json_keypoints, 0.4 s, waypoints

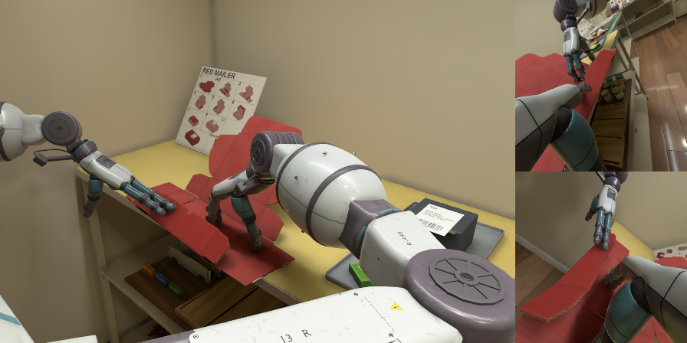R 705 109 870, 7 2 -100, 0 100 2, 119, tips 21 -11 151, 30 130 153, 6 132 154. L 572 380 854, 5 -5 -100, -53 84 -7, 119, tips 20 36 142, 37 -177 120, 9 -193 122. Base. Camera 141 -510 1377, 66 64 -40, 70 -72 0
{"right": {"points": [697.3, 107.2, 990.0, 705.1, 40.0, 869.0, 705.2, 179.0, 871.6], "thumb": [21.1, -11.0, 151.4], "index": [30.3, 130.0, 153.1], "middle": [6.0, 131.6, 154.4]}, "left": {"points": [565.5, 386.4, 973.8, 535.1, 438.6, 848.9, 608.8, 321.2, 859.3], "thumb": [19.7, 35.7, 141.7], "index": [37.2, -177.0, 119.7], "middle": [8.8, -192.8, 122.2]}, "base": [0.0, 0.0, 0.000]}

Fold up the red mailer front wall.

{"right": {"points": [699.1, 109.7, 978.1, 706.3, 44.9, 859.0, 704.3, 171.7, 857.5], "thumb": [20.9, -8.3, 151.8], "index": [30.3, 130.1, 153.1], "middle": [10.0, 125.0, 155.9]}, "left": {"points": [572.1, 381.5, 963.5, 534.4, 439.5, 843.3, 609.2, 322.4, 843.6], "thumb": [19.4, 37.6, 140.7], "index": [37.0, -177.5, 119.6], "middle": [-1.9, -195.9, 117.4]}}
